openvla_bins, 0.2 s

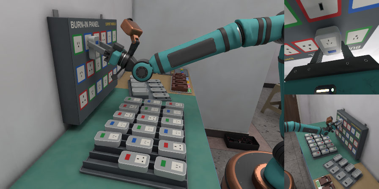R -192 -206 704, -88 -48 -6, -17 42 -89, 54. Camera 437, 4 -92 -39

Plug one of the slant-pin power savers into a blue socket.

122 128 128 128 128 128 110
